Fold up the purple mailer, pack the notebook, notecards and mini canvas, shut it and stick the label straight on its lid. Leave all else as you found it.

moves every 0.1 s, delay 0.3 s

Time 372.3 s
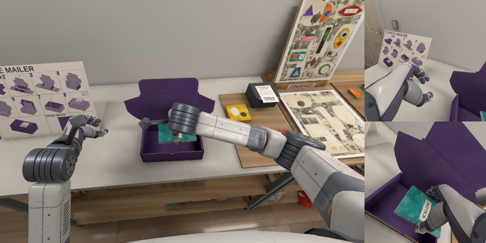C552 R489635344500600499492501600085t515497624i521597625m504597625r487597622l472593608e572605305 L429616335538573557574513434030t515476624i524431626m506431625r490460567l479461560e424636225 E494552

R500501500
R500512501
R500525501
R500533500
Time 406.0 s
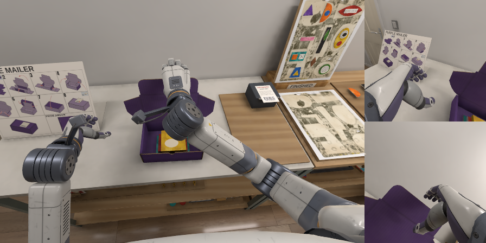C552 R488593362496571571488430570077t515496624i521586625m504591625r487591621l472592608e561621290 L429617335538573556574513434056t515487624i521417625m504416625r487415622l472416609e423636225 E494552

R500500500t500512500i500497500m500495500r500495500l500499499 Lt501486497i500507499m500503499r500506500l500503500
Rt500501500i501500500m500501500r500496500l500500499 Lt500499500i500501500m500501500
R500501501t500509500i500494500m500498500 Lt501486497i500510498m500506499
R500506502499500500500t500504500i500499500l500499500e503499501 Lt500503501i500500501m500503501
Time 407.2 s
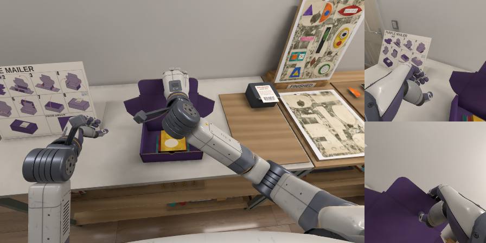C552 R488602366497574567488433574028t516527623i521569625m504572625r488575622l472577609e561622289 L429616335538573556574513434030t515476625i521431625m504431625r487430622l472428609e423636225 E494552

R501511497513500501500e512506487
R501513497516500501500
R501515497518500500500t501502500i500500501r500497500
R501519497519500500500t501506499i500497500m500499500
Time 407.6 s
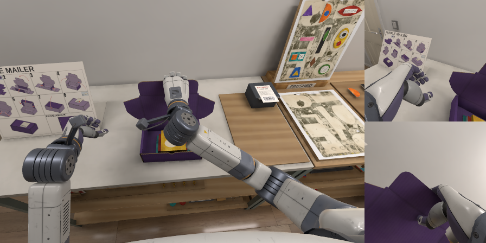C551 R488605366496567574489426567042t515519624i521577625m504574625r488575622l472577609e563624286 L429616335538573557574513434030t515475624i521431625m504431625r487430622l472428609e423636226 E494552

R500522498519500501500t501508499i500494500r500497500
R500524499517500501500e507504490
R500518499515500501500t500505500i500494500m500499500
R501512499512500500500t499493501m500501500r500504500
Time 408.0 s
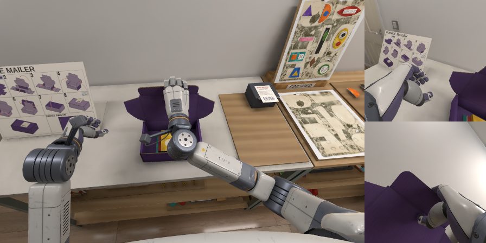C551 R488606365496549587489413548042t515521624i521581625m504574625r488572622l472578609e568627281 L429616336538573557574513434030t515475624i521431625m504431625r487430622l472428609e423636226 E494552

R500508499507500500500i500497500
Ri500497500
Rt500497500i500496500m500499500
R500501501
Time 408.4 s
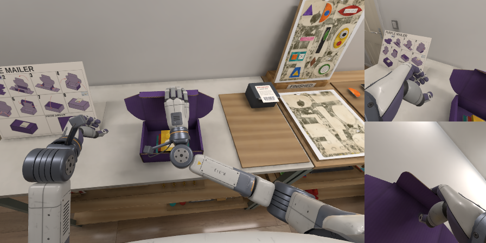C552 R488612363496528596490404528036t515524624i521576625m504575625r487574622l472577609e570628277 L429616335538573557574513434030t515475624i521431625m504431625r487430622l472428609e423636226 E494552

Ri500495500
R500501501m500498500
Ri500495500
hold
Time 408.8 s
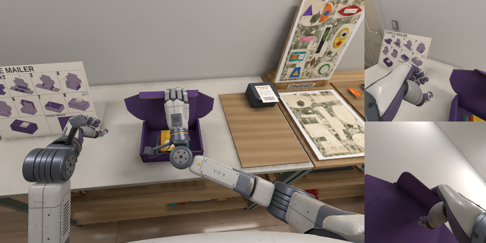C552 R488612363495527596490404527041t515519624i521576626m504575625r488575622l472577609e570628277 L429616335538573557574513434030t515475624i521431625m504431625r487430622l472428609e423636225 E494552

Ri500495499
R500503502502500500500
R500505502503500500500 L500501502499500500500e491498502
R501496503495500499500 L500501503e488498503
R501483504482501498500 L499500504499501499500e491499503
R501473504474501498500 L502499508499505498500
